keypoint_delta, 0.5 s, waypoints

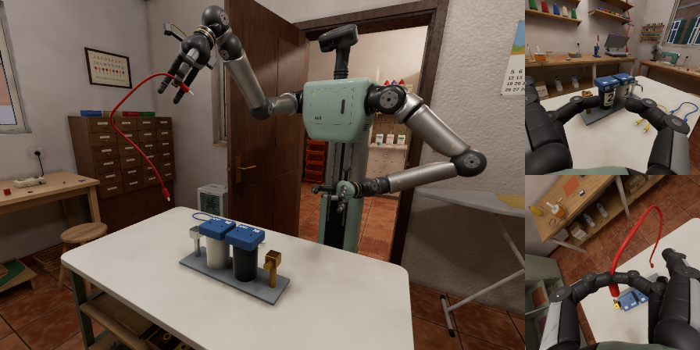R -220 -76 634, -35 77 -53, -53 30 79, 0, tips 0 -9 129, 23 77 145, 0 5 130, -23 77 145. L 201 267 792, -92 0 -39, -39 0 92, 31, tips 0 26 129, 23 -103 129, 0 -24 131, -23 -103 129. Base. Camera 521, 0 25 97, 100 -2 0

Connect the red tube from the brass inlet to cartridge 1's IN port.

R517494492484507517476494512t500513491i500500500m500480486r500500500 L500500500498500504502500496t500500500i500499500m500499500r500499500 B500500500
